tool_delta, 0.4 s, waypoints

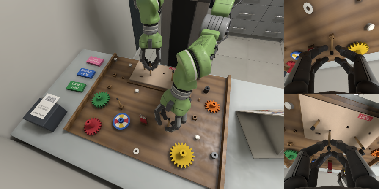R -2 477 467, -3 96 -26, 99 0 -10, 3, tips 18 -16 146, 18 4 147, -18 6 147, -18 -6 147. L 45 507 199, -23 94 -25, 73 0 -69, 18, tips 18 17 147, 18 -17 147, -18 -16 147, -18 16 147. Base. Camera 596, -8 84 54, 100 9 0

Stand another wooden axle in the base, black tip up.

R500500499500499500497t500504499i500493497m500493497r500507497 L500500499500500500498t500497500i500503500m500503500r500497500 B500500500
